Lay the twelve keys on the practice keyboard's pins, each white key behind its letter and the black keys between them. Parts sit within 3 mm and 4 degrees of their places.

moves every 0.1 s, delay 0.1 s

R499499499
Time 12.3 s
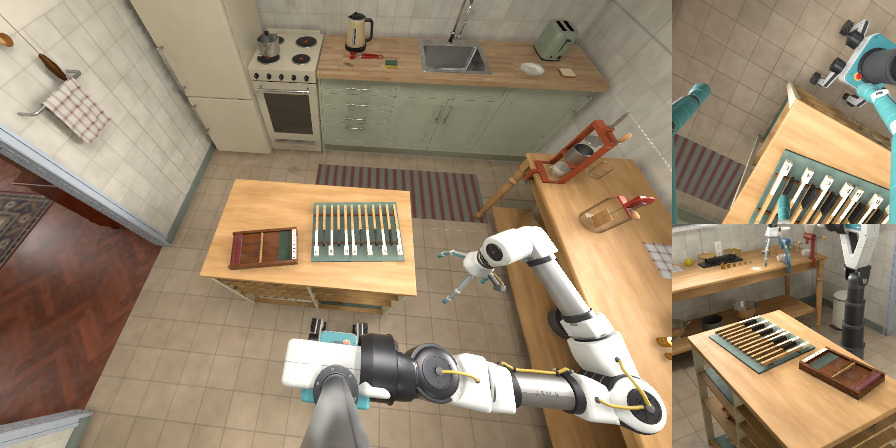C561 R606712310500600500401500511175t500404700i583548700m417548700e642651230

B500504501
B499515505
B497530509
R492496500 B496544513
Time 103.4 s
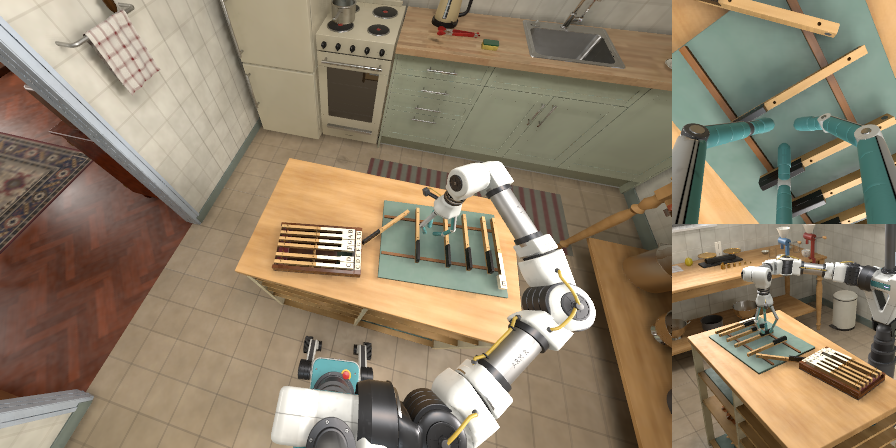C561 R590700352499600498595502531026t500481700i517510699m484510699e622640273

R570498495501521499500
R571498496501521499500
R570498496501520499500
R570498496501519499500e506499490
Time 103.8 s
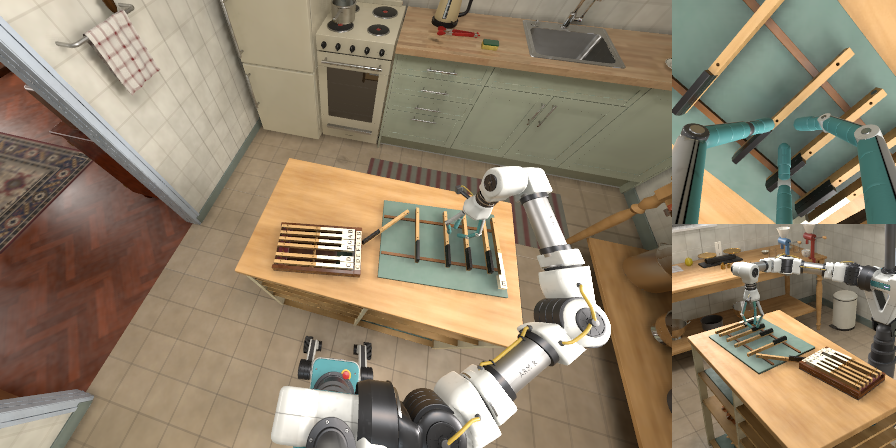C561 R616699351499600499600501504026t500481700i517510699m484510699e628642264

R571498495501516499500
R570498496501514499500
R569500495501510499500
R566501496501508499500
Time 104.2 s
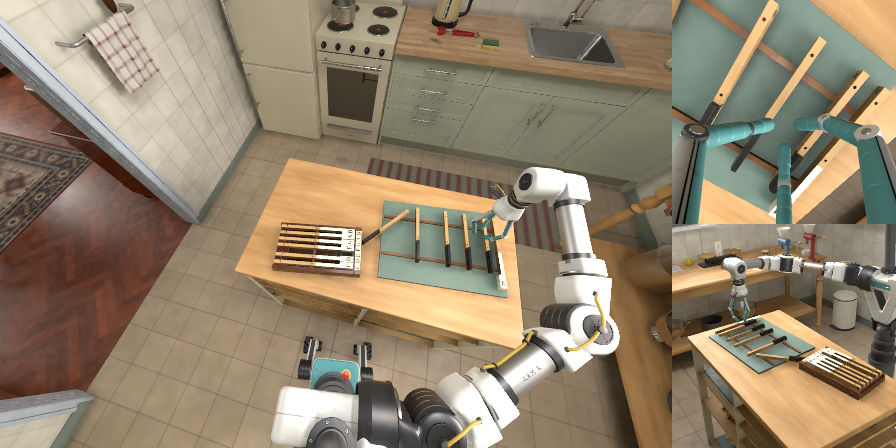C561 R636699350499600500599501489026t500481700i517510699m484510699e629641262

R559505496
R549508497
R535513497
R523515498
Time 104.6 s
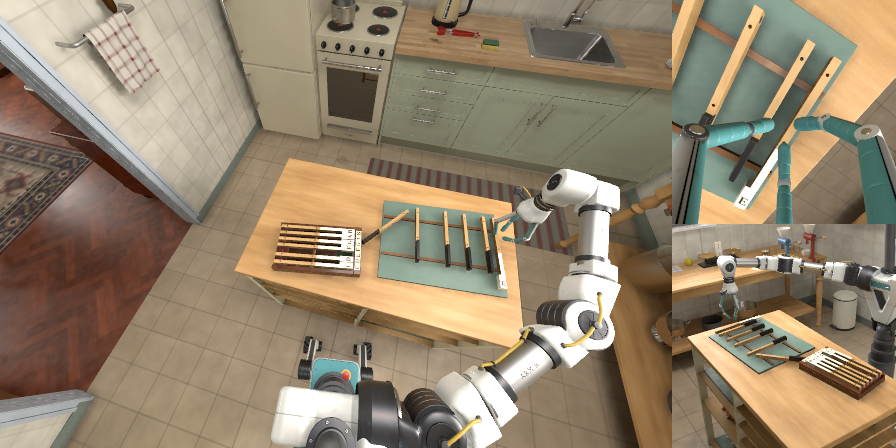C561 R656702350499600500599501483026t500481700i517510699m484510699e628642264

R512513498
R504509498500500499500
hold
hold
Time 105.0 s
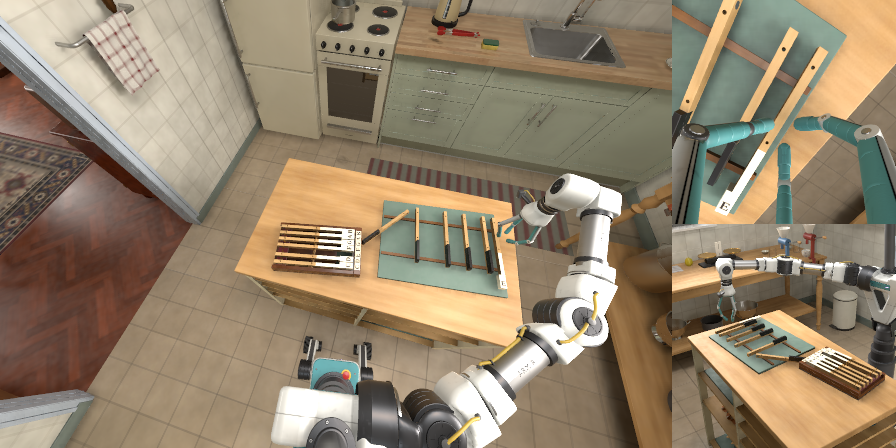C561 R660706349499600500599501483026t500481700i517510699m484510699e627643265

hold
R498498499
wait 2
R498509498
R498520497
R498527497
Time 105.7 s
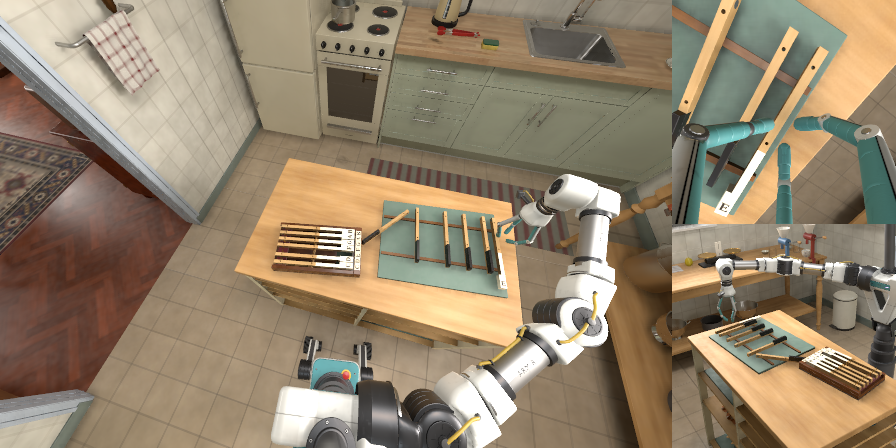C561 R660708349500600500599500483026t500481700i517510699m484510699e628645265

R499526498
R498517499
R498509499
hold
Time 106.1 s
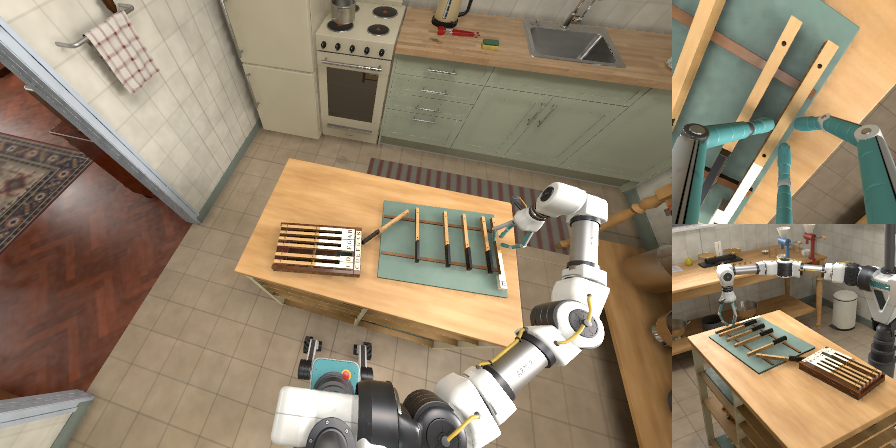C561 R660716349500600500599500483026t500481700i517510699m484510699e628647264

Rt500503500i498499500m501499501
Rt500506500i496498500m503498501
Ri496498500
Rt500505500i496498500m505497500
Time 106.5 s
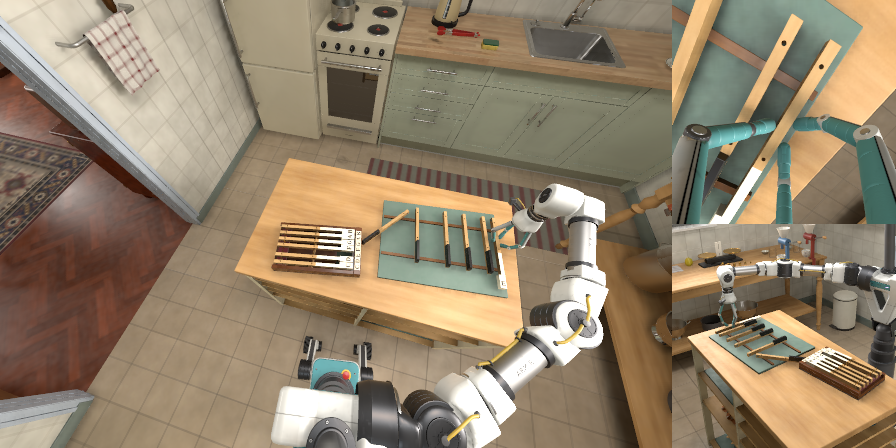C561 R660716349500600500599500483022t500484700i515509699m484509700e628648264

Rt500500499i496497500m501499500
Rt500506498i494496498m506496498
Rt500514494i486491493m515490493
Rt500522492i479486490m523485489
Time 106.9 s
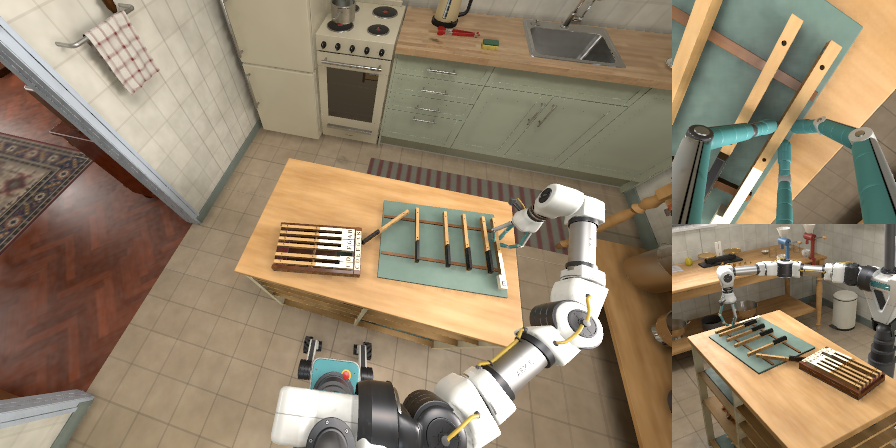C561 R660717349500600500599500483016t500485700i511508700m488508700e628648264

R498496498t500523491i482485491m519485490
R498485499498500502500i488485493m513484492
R499472499496500503500t500521492i489484493
R496463500496500504500i489483493m512483492
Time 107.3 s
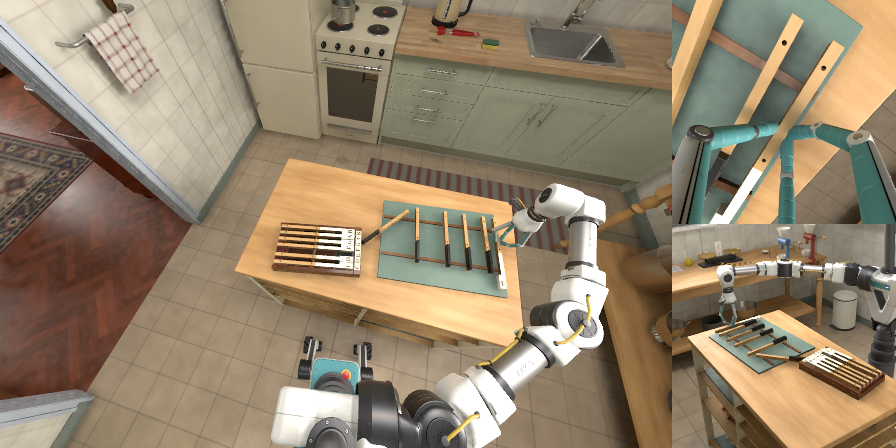C561 R660716349499600500599501483007t500487699i504507697m495507697e628648265

R493462499497500503500
R485466498498499502500i490482493m511482493
R476471497499498500500
R465478496499496500500i491482494m510482493
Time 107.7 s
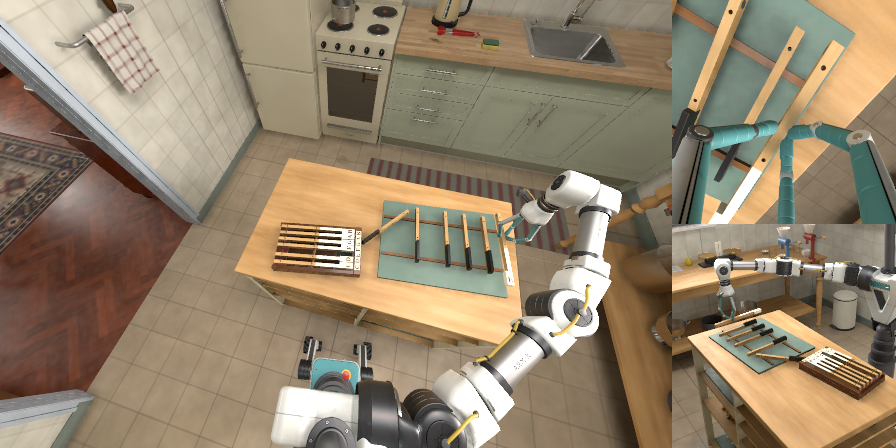C561 R658705349495600496599504484007t500486699i504506697m495506697e624643270

R455484496500493500500
R444490496500490500500i492482493m508482493
R435495496500487500500e507501488
R429497496500483500500t500523491i494482494m508482493e504499494
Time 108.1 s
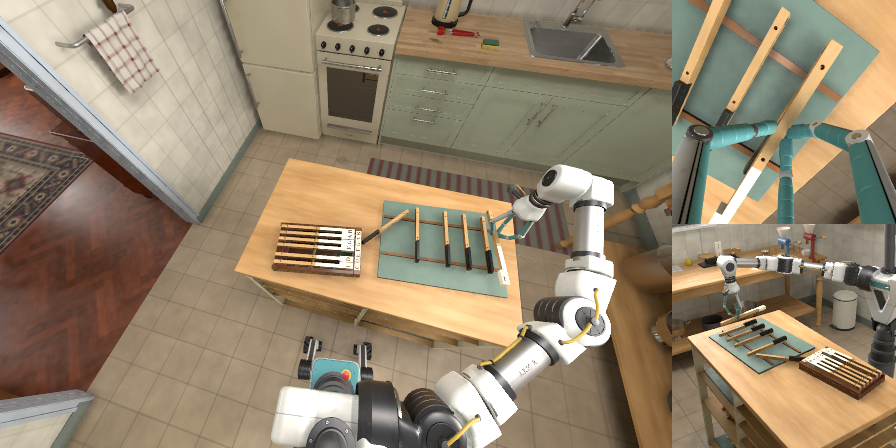C561 R646699348496600495599503490007t500485699i504506697m495505697e627641265

R427498495499481501500
R425498495499479501500i495482495m507482494
R425499495499478501500
R425499495500478501500t500524491i496482495m505482494
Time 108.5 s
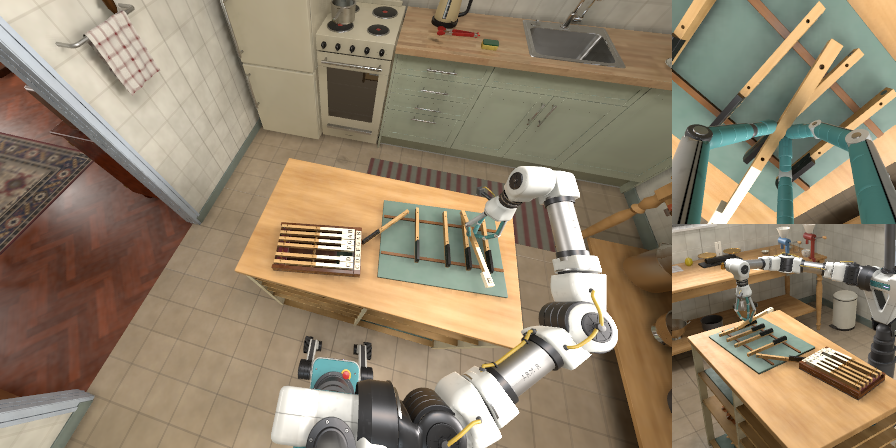C561 R623699348498600494599503511007t500485699i505505697m495505697e628641263

R425498495500478501500
R426498495500478501500
R426498496500478501500
R426499496500478501500e485496522
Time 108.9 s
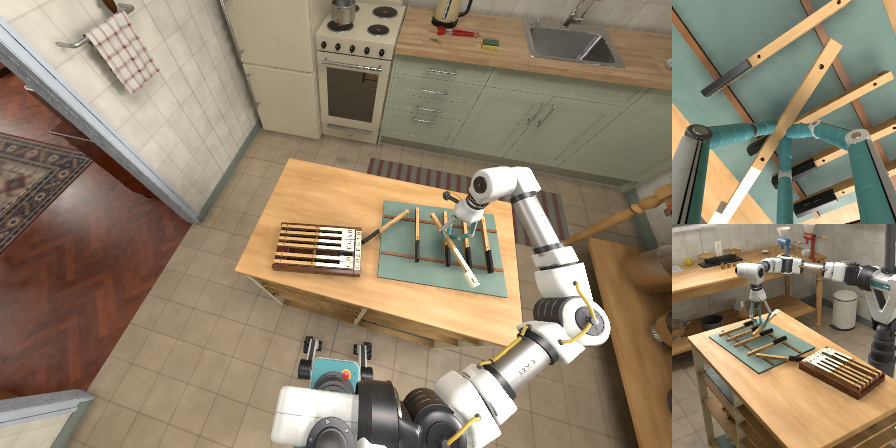C561 R599699347499600494594503535007t500485699i505505697m495505697e626641267

R426499495499478500500
R426499495499478500500
R425498495500478500500
R425499495500478501500
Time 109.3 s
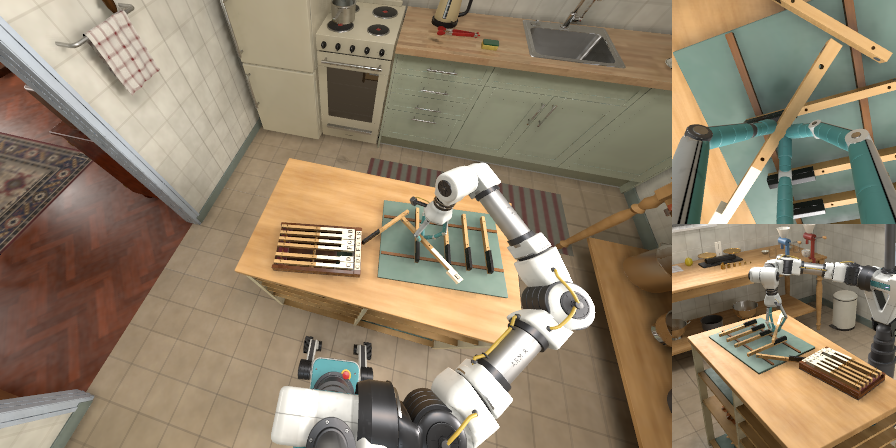C561 R575699345501600493582503557007t500485699i505505697m495505697e620639275

R426498495500478501500
R426499496500478501500
R426499496500478500500e463495533
R426499495500478500500
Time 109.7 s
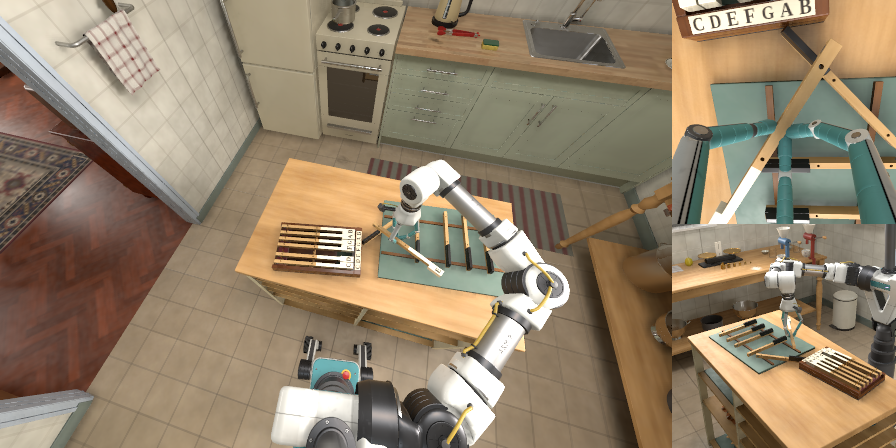C561 R551699344502600494565504576007t500485699i505505697m495505697e611639286

R426498495500478500500
R426499495500478501500
R426499495500478501500
R426499495500479501500t500525490i496482495
